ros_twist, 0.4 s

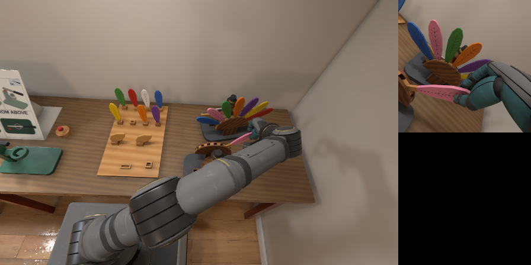R 392 -417 228, 12 0 -99, 99 1 12, 2, tips 12 31 104, 19 45 106, 2 46 106. Base. Camera 48 -207 770, 53 -4 -85, 2 -100 6

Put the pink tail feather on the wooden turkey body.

twist: {linear: {x: -0.002, y: 0.032, z: -0.040}, angular: {x: 0.01, y: -0.03, z: 0.00}}
gripper: {position: 0.000}
thumb: {thumb_x: 0.000, thumb_y: 0.000, thumb_z: 0.000}
index: {index_x: 0.000, index_y: 0.000, index_z: 0.000}
middle: {middle_x: 0.000, middle_y: 0.000, middle_z: 0.000}
cmd_vel: {linear: {x: 0.000, y: 0.000}, angular: {z: 0.000}}
